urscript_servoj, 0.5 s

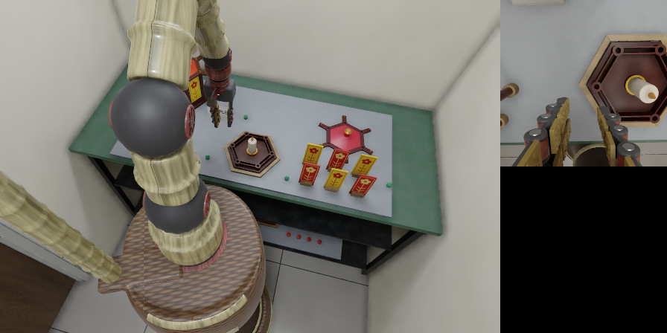R joints 17 6 45 100 -1 30 7, 476 -138 190, -1 -1 -100, -39 -92 1, 32. Torso joints 344. Base. Camera -259 -82 1039, 52 -11 -84, -19 -98 2
servoj([0.2973, 0.1028, 0.7812, 1.7378, -0.0198, 0.5236, 0.1200])
rq_move(193)
set_torso([0.344])
set_base([0.000, 0.000, 0.0000])

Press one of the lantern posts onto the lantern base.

servoj([0.0575, 0.1522, 0.7550, 1.6776, 0.0009, 0.5593, 0.3411])
set_base([0.000, 0.000, 0.0003])
